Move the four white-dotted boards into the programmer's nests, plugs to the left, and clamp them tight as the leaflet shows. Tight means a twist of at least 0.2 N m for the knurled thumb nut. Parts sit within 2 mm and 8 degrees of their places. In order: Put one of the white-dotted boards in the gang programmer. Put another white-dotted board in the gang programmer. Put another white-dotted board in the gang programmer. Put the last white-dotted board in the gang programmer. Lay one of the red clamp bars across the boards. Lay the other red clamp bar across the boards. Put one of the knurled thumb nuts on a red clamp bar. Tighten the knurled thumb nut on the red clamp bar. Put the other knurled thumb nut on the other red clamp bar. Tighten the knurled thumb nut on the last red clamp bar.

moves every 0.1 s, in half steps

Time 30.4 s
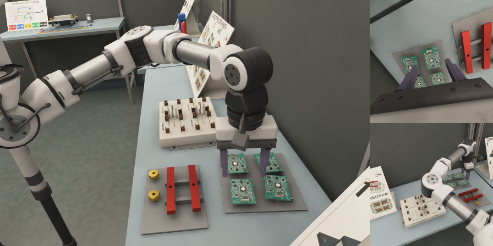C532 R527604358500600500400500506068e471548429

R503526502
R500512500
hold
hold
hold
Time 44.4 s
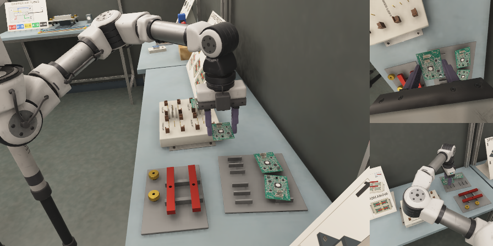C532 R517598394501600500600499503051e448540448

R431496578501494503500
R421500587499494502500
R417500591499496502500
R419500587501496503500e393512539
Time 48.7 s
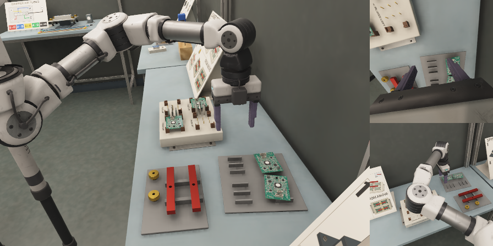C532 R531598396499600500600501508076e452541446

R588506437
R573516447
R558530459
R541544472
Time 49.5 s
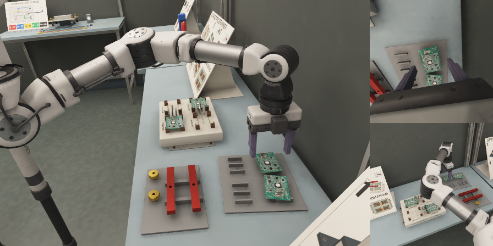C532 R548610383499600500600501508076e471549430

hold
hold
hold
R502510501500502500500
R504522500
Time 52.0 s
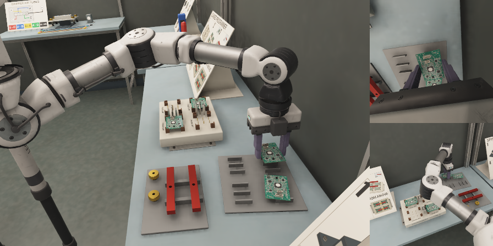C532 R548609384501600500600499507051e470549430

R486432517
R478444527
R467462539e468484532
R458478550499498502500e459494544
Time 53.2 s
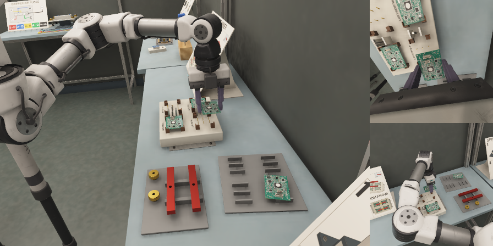C532 R512599426500600500600500509051e430542458

R469532540
R481544526
R490540513
R495528504
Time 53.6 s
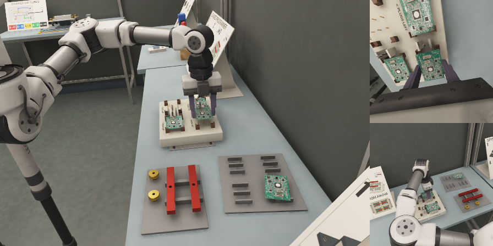C532 R509607431499600500600501509051e424545462

R498514499
hold
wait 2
R502502501
R502506501501500498500
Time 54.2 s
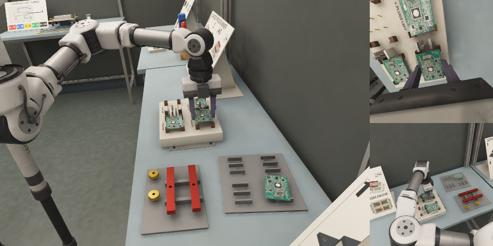C532 R508608431499600500600501509051e424546462

R502510501
R500512500
R500512500
R500510500
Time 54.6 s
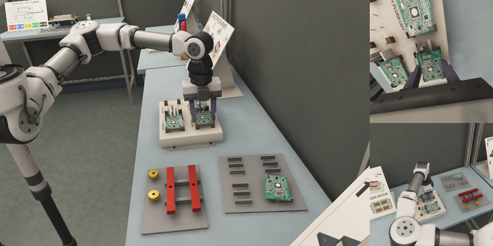C532 R509611431500600500600500509051e424547462

R500506500
R500504500500498500517
hold
hold
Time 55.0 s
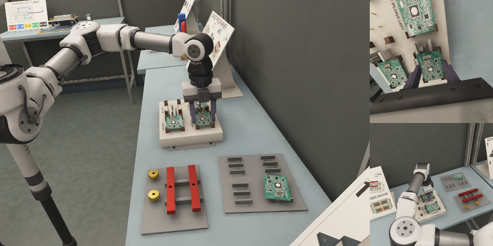C532 R509611431500600500600500509051e424547462

hold
hold
hold
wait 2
R500484500500500500514
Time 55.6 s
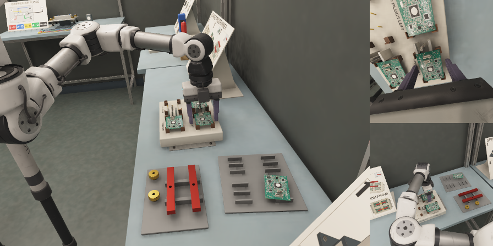C532 R509611431500600500600500509068e424547462

R501468498e498494499
R505452491
R511446481500502500500
R521454463500504500500
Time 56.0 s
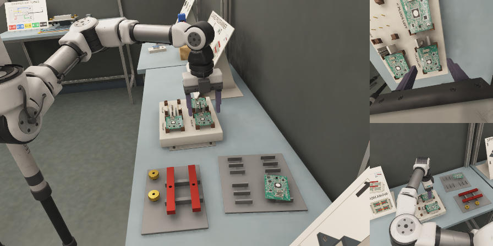C532 R510602429500600500600500509081e425544461

R531468444500506500500
R543484423500510500500
R551494409500512500500
R556500401500514500500
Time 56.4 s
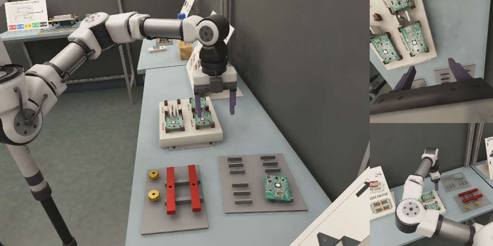C532 R519598413500600500600500502082e439541454

R559500395500516500500
R559500395500516500500
R559500395500516500500
R559500395498516499500
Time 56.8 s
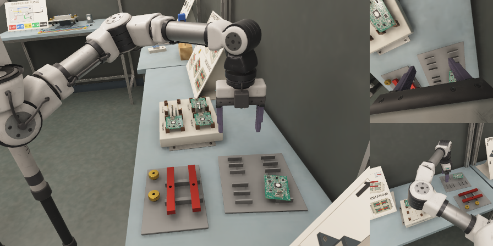C532 R532597391499600501599501490082e458541441

R557502399498516499500
R552504408498512499500
R546508418501508498500
R537520434501506498500
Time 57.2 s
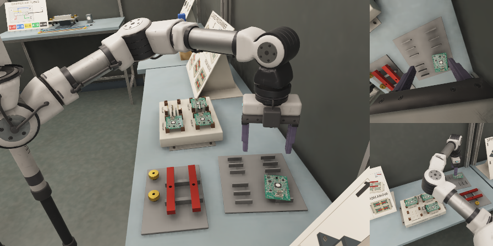C532 R543598370499600500598501481082e472543425

R529532448
R521542466e524532474
R514546478
R506538490
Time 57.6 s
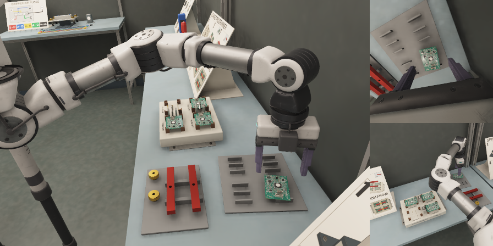C532 R548607362500600500598500479082e478549418

R502524497
R500510500
hold
hold
hold
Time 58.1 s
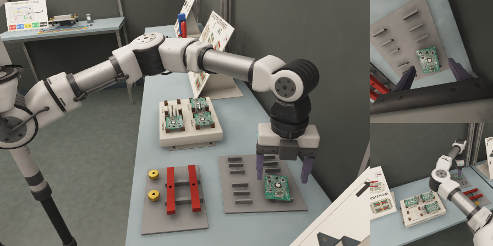C532 R548610361500600500598500479082e478550418

hold
hold
R499500502
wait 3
R499512497
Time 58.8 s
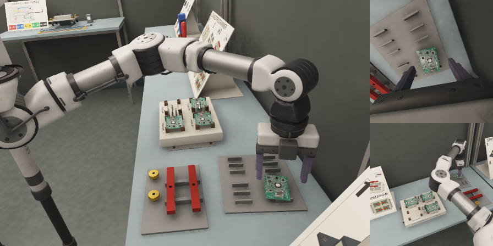C532 R548610361500600500598500479082e478550418

R499526497500502500500
R501534498
R500536500
R500528500
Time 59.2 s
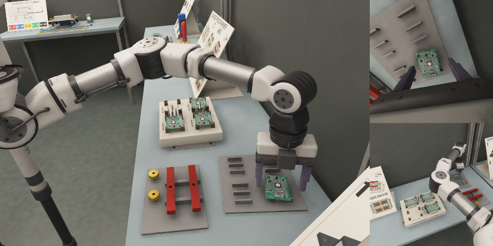C532 R548617361500600500598500478082e479554418

R500518500
hold
hold
R500500500500500500462
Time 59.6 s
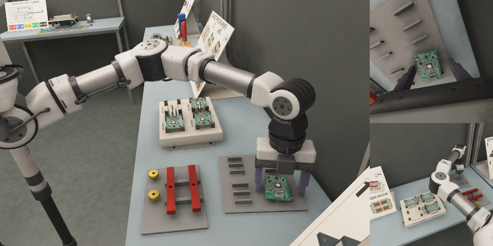C532 R548619361500600500598500479082e479555418

hold
hold
hold
hold
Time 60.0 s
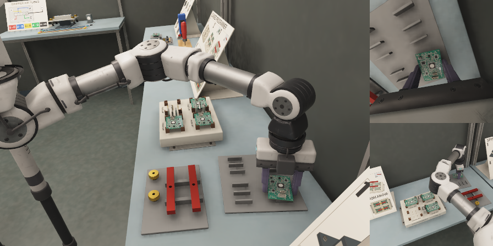C532 R548619361500600500598500479051e479555418

hold
hold
R500498500500500500492
hold
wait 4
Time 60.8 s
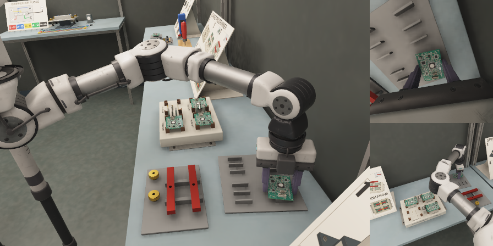C532 R548619361500600500598500479051e479555418

R500484500
R499464502
R497438505500504500500
R491422511500508500500
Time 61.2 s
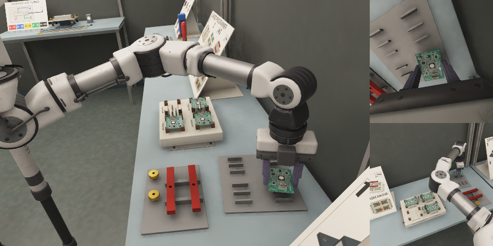C532 R548611361500600500597500477051e478551418

R482424524500518500500
R472440542500530500500
R461464561499548502500
R452484574499564502500
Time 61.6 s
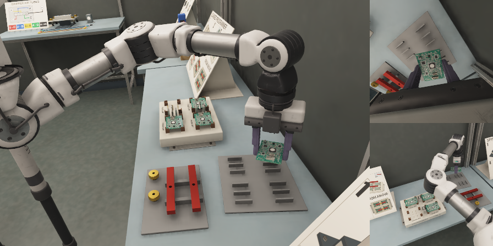C532 R542598370500600500589500455051e471545426

R444496583502576501500
R438500589502586501500
R437500591502592501500
R438500594500592500500
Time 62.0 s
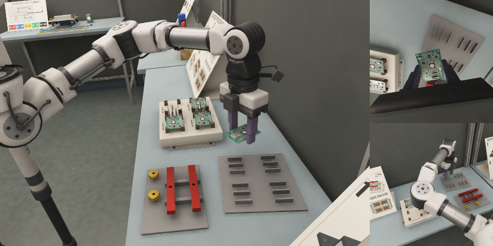C532 R529598389500600500545500411051e457546443

R438500594501592503500e426530566
R439500592501592503500e426528557
R439502592502592501500e420528553
R438502594502592501500
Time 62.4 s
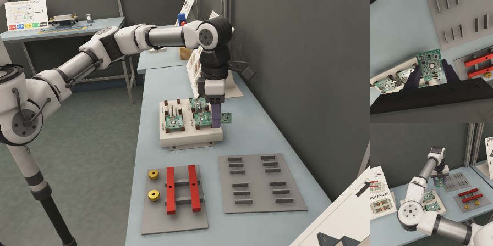C532 R515598409500600500477500403051e440552457

R436500593502594501500e411508540
R437500591502594501500e409492531
R437500591501592503500e412502526
R439500592501590503500e411494519
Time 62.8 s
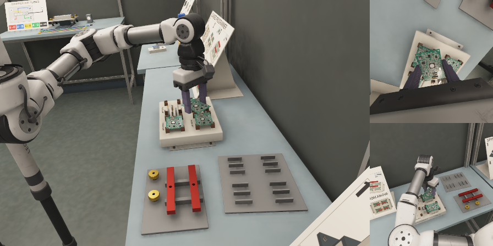C532 R501598430500600500420500440051e420554465

R437500595502582501500e407492514
R434500596502568501500
R442508587500546500500
R453518572499526502500
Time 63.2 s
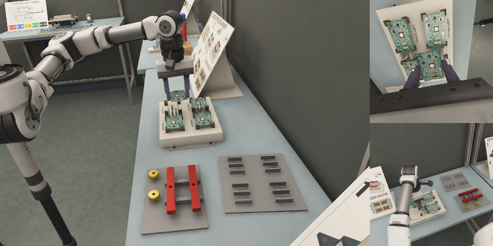C532 R488598450501600500401500487051e401555467

R468534549
R483546527502502501500
R491542511
R498526503
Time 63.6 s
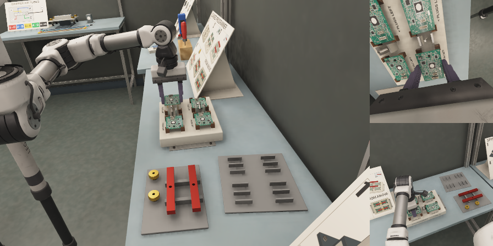C532 R483607457500600500400500491051e395560468

R500512500
hold
hold
hold
R500502500
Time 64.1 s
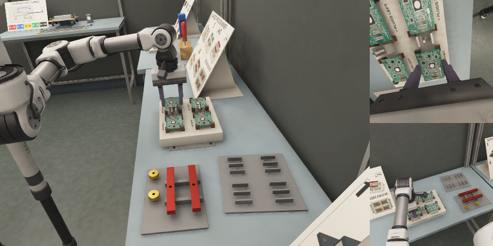C532 R483608457500600500400500491051e395561468

R500508500
R500512500
R500512500
R500510500
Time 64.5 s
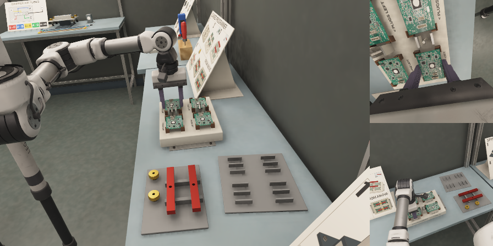C532 R483611457500600500400500491051e395562468

R500510500
hold
R500504500498498499517
hold
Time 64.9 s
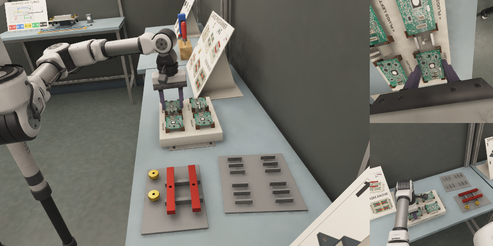C532 R483612457500600500400500490052e394563468

R500500500500500500500
hold
R500500500
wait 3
R500484500500500500466
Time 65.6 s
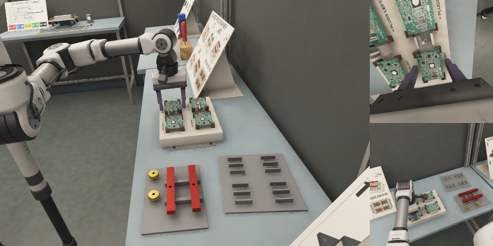C532 R483612457500600500400500491068e394563468

R499466497
R500452488
R501444478
R502452455
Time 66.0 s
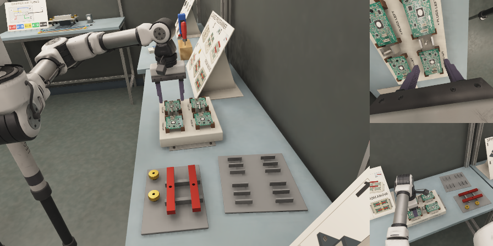C532 R483602455500600500400500491054e395558468

R503466433500502500500
R502484411
R502496394500502500500
R503500385
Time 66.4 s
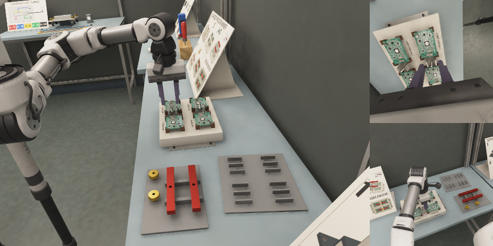C532 R484598436500600501400500492034e400554467

R505500381498504499500
R504500378
R504500378
R504500378499504502500
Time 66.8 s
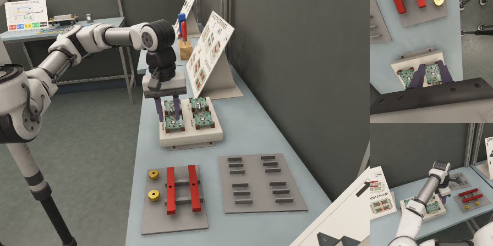C532 R484598410500600501400501494034e414549465

R503500380
R503500380498502499500
R504502383498502499500
R503510396
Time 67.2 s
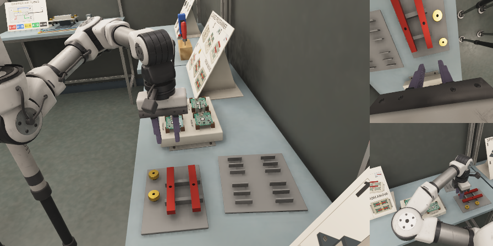C532 R485598384500600501400500496034e434544458

R503518412
R501530436
R500538459
R502532480
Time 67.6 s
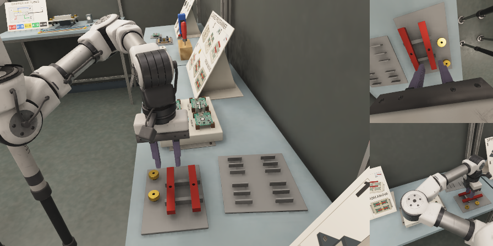C532 R485604369500600501400500496034e447543450

R502522492
R501512498498502499500
hold
hold
